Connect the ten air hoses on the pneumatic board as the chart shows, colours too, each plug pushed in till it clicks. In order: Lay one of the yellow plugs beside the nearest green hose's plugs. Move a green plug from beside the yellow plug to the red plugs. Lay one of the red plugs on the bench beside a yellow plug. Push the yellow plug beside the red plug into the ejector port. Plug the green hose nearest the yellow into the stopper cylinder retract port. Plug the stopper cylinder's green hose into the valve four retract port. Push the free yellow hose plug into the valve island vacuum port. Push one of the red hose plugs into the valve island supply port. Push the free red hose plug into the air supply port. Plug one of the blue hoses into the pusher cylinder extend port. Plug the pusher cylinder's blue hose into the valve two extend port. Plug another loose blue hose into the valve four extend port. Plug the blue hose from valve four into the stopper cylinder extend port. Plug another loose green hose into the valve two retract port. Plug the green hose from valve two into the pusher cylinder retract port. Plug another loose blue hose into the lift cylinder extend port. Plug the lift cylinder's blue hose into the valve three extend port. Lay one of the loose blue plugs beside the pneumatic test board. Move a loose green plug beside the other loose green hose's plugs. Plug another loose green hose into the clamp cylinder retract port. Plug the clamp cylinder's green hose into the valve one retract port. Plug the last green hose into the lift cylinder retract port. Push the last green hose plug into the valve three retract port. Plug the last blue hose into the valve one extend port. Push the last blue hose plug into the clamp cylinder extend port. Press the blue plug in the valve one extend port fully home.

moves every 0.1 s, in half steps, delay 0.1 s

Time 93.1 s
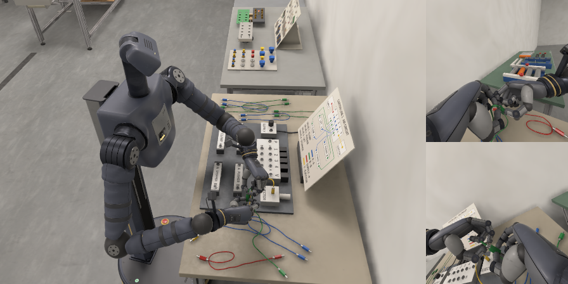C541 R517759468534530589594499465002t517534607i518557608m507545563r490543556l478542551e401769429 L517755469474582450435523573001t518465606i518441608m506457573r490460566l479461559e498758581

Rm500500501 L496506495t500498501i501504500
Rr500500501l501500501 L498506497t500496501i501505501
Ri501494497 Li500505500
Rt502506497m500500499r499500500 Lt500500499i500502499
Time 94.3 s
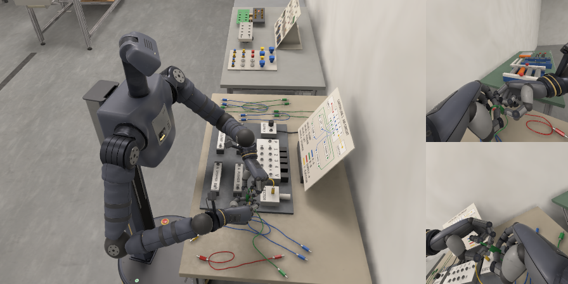C541 R517759468534530589594499465002t517534606i518557609m507545563r490543556l478542551e401769429 L517756469474582450435524573000t517463606i518444609m507457568r490460561l479460555e497758581

Lm500500497r500499497l500500498
hold
Lm500499498l500499498
Lr499499499
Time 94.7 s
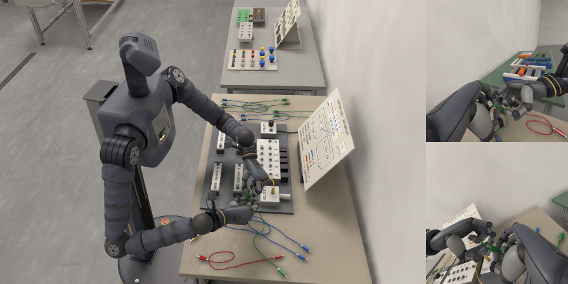C541 R517759468534530589594499465002t517534606i518557609m507545563r490543556l478542551e401769429 L517756469474582450435524572000t517463605i518444609m507457564r491459558l479460553e497758581

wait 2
Rt502506498i501494497 Lm500499500r500499499l500499500
Rt500501500i500499500
Rt500499500i500501500
Rt500497500i500503500
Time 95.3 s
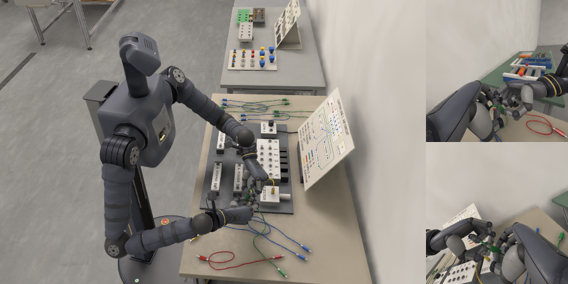C541 R517759468534530589594499465002t517534607i518557609m507545563r490543556l478542551e401769429 L517756469474582450435524572000t517463605i518444609m507455563r490458556l478458551e497758581

Rt500496501i499504500
Rt500493500i499508500m500500502r500499501l500499501
Rt500494500i499506499m500499506r500499504
Rt501496499l501498505
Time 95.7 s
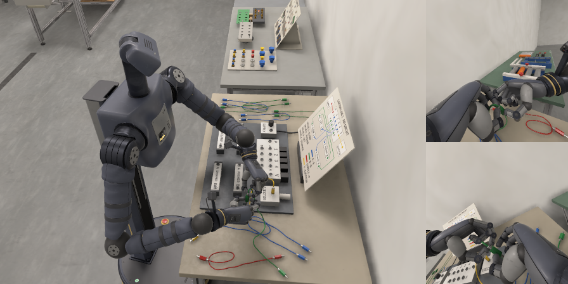C541 R517759468534530589594499465009t516529607i518562609m507545563r490542556l478541551e401769429 L517756469473582450435523573000t517463606i518444609m507455563r490458556l478458551e497758581

Rt501501500m500500506r500499507l501499504 Li501504499r500499499
Rt501503500m500500506 Lt500499500i500501500
R498498494t500502500i500501500r500499505l500500502 Lt500500501i500500501r500500501
R492494483r500500502 Lt500499500i500501500m500501502l501501501
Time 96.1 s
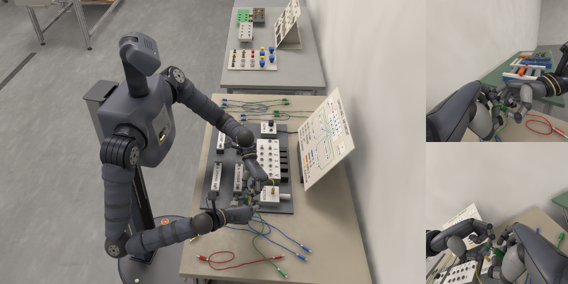C541 R517759468534530589594499465013t517527607i517566608m507544571r490541564l479540555e401769429 L517756469474582450435523573000t518460605i520449606m507455563r490457556l478458551e497758581

R487488462497500500500l500500502 Lr500501502
R479482433494498499500 Ll501501502
R487490417487492500500l500500502 L495500506m500500501l500500501
R516520422470480500500e534470452 L484502525m500500501r500500501
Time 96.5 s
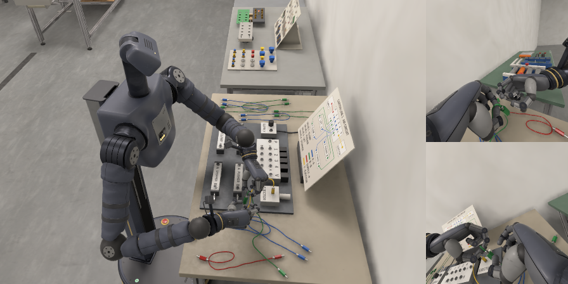C541 R514756460534532588594498465012t517528606i517567608m507544574r490541566l478540558e398765423 L517756469474582450435523573000t518460605i519448607m507456565r490458558l479459552e497758581

R544544432455472497500 L470508550
R556554442448468494500l501500501 L455514580500498500500
R557556449447468493500 L441516595t500498499i500502499
R554554452448468492500 L436516594t500497499i500503499
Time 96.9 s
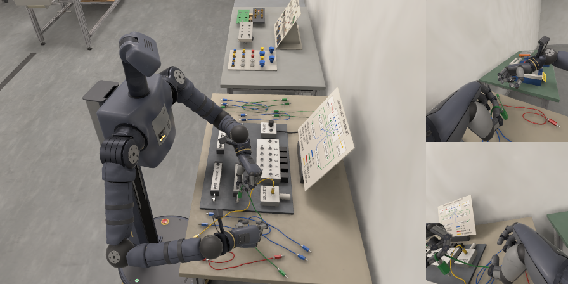C541 R521765444519556580598488485012t517528606i517567608m507544574r490541566l478539559e410759414 L511757479474582450435524572000t518460605i519448607m507456565r490458559l478459553e493761591

R552550450448468492500 L442514582m500500499r500499499l500500499
R552548450449466489500 L458510560t501496498i501504498m500499498r500499498
R554544452449466489500 L475506539t501495498i501505498l500499499
R555540456448466492500 L489504518i501504498l500499499
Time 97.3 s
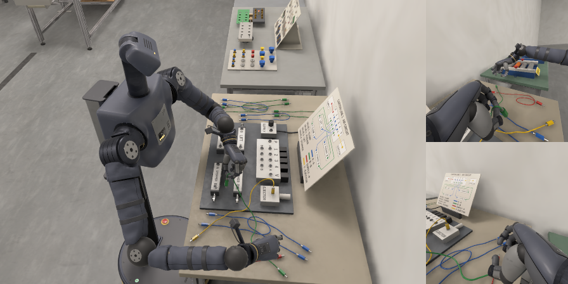C541 R532777433506582557597481516012t517528606i517567608m507544574r490541566l479539559e429754412 L499760496475582449435524572000t518460605i519449607m507456564r490457558l478459552e482761610

R553534460450466493500 Lt500497499i500502499m500500499r499500499
R548532464449464496500 Li500502499m500500501l501500500
R543538467452466496500 Lr500500501l501501501
R538554474458472494500 Lm500501502
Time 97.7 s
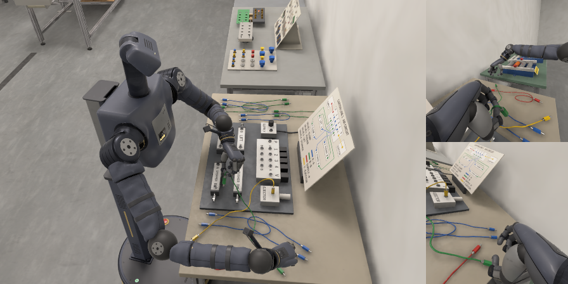C541 R543786422499597524587489547012t517528606i517567608m507544574r490541566l479539559e447746414 L497761499474582450435524572000t517459606i519450607m507455563r490457556l478458551e481760613

R527566482468478494500 Lr500501502
R513562490480488497500 Ll500500501
R505544496 Lm500500501
R500522500
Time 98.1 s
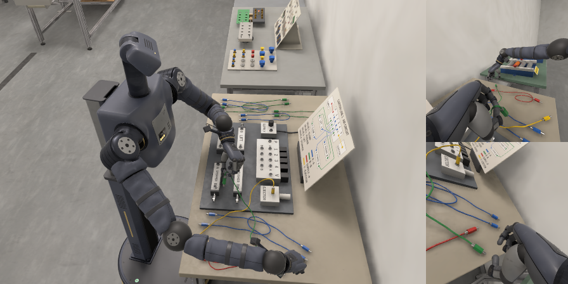C541 R549799417500600500578500563012t517528606i517567608m507544574r490541566l479539559e456743419 L497761499474582450435524572000t517459606i519449607m507456565r490458558l478459553e481760613

hold
hold
hold
hold
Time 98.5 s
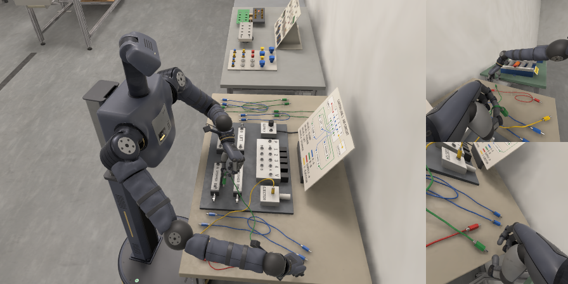C541 R549802417500600499578500563012t517528606i517567608m507544574r490541566l479539559e457744420 L497761499474582450435524572000t517459606i519449607m507456566r490458559l478459553e481760613

hold
hold
R500500500
hold
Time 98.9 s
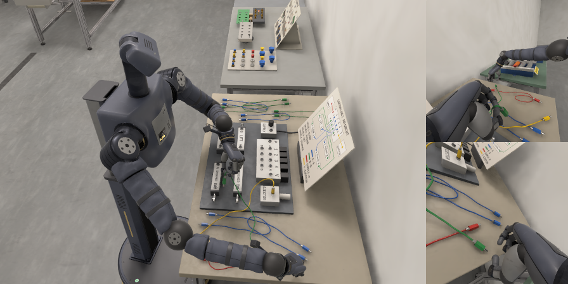C541 R549802417500600499578500562012t517528606i517567608m507544574r490541566l479539559e457744420 L497761498474582450435524572000t517459606i519449607m507456566r490458559l478459553e481760613

hold
hold
hold
R493504510508502507500
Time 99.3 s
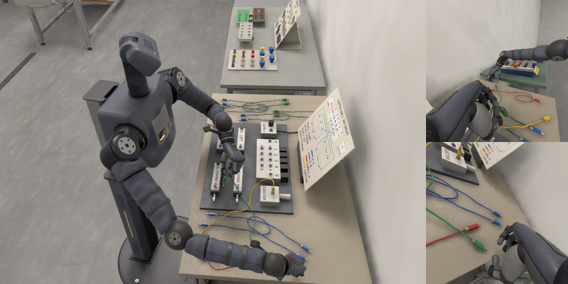C541 R549802417500600500578500562012t517528606i517567608m507544574r490541566l479539559e457744420 L497761499474582450435524572000t517459606i519449607m507456566r490458559l478459553e481760613

R484510522517506512500
R482520526518506514500
R484528525518506514500
R491530517512504509500
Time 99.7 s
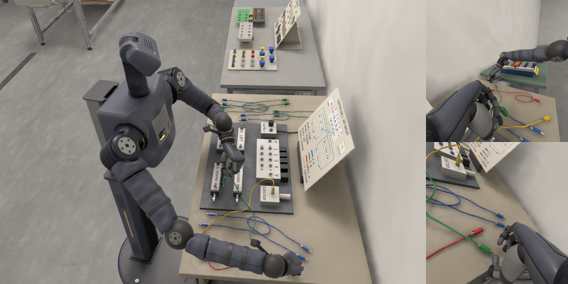C541 R546804421493599509580500560012t517528606i517567608m507544574r490541566l479539559e458744421 L497761499474582450435524572000t517459606i519449607m507456566r490458559l478459553e481760613

R496526505
R500518500
R500510500
hold
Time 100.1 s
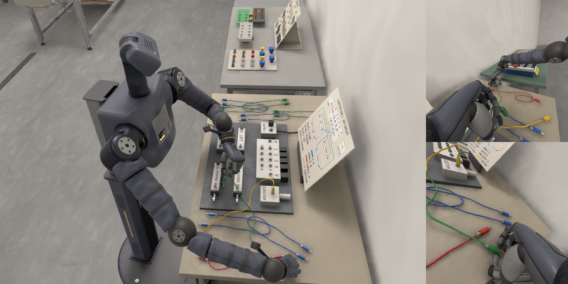C541 R545810423490598514581500559012t517528606i517567608m507544574r490541566l479539559e460745424 L497761499474582450435524572000t517459606i519449607m507456566r490458559l478459553e481760613

R500502500
Rt500504500i500495500
Rt501505500i501495500
Ri501495500
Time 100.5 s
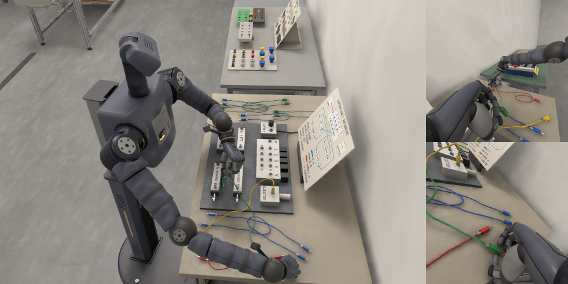C541 R545810423490598514581500559011t517528606i517566608m507544574r490541566l479539559e460745424 L497761499474582450435524572000t517459606i519449607m507456566r490458559l478459553e481760613

Rt500502500i501494500
Rt500501500
Ri500499500
Rt500501498i500498498
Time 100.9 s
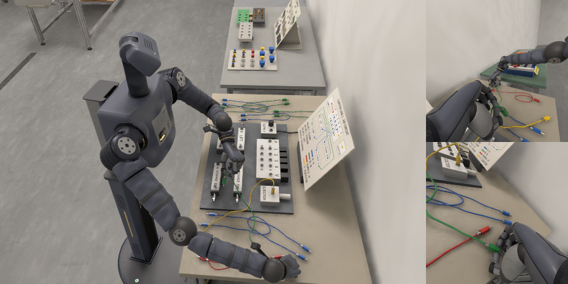C541 R545810423490598514581500559004t517532607i518559609m507544574r490541566l479539559e460745424 L497761499474582450435524572000t517459606i519449607m507456566r490458559l478459553e481760613

Rt501504497i501495496m500500497r500500497l500500497
R499498498t501507496i502492495
R500492500m500500497r500500497
R500484500t500507497i501492497m500500497r500500497l501500498
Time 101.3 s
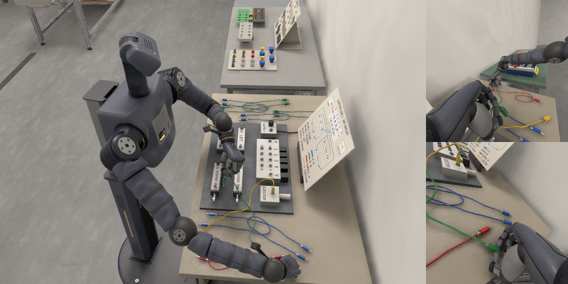C541 R545810423490598514581500559003t518533605i519558607m507544572r490541564l479540558e460745424 L497761499474582450435524572000t517459606i519449607m507456566r490458559l478459553e481760613

R498474501m500500497l501501498
R498464501t500507497m500500497r500500497l501501498
R500462500m500500497r500500497l500500498
R500466500
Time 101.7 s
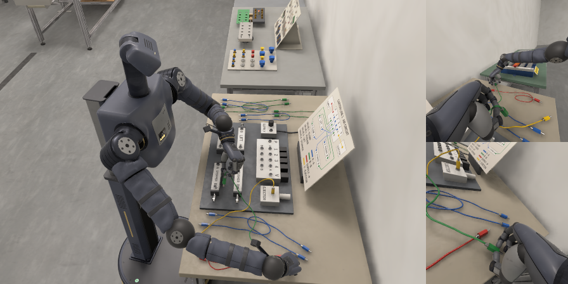C541 R545805423490599514581500559001t518534606i518557607m507544568r490541560l479540555e458745422 L497761498474582450435524572000t517459606i519449607m507456566r490458559l478459553e481760613

R500478500m500500497r500501497l500500498
R500490500
hold
Rm500501498r499501499l500501499
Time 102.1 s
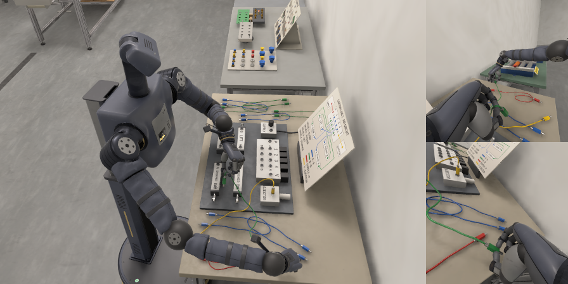C541 R545800423490599514581500559001t518534606i518557608m507544564r491541557l479540552e457744420 L497761499474582450435524572000t517459606i519449607m507456566r490458559l478459553e481760613

hold
hold
R497476502503502500500 L501516502505508496500
R493452508506506501500 L499528506512518493500
R479438519516518505500 L492524513519528488500
